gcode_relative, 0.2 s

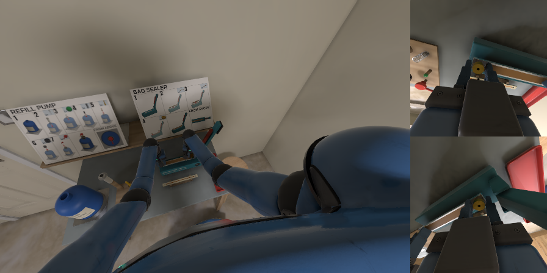R 578 -110 111, 0 0 -100, -43 -90 0, 33. L 593 99 112, 0 0 -100, 3 -100 0, 33. Base. Camera 100 -26 968, 56 -21 -80, -35 -94 0

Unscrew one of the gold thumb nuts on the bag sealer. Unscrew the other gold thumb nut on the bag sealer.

T1 G91 G1 X0.0 Y0.0 Z0.0 A0.0 B0.0 C-23.4 S32.7
T2 G91 G1 X0.3 Y0.0 Z0.4 A0.0 B0.0 C-23.5 S33.4
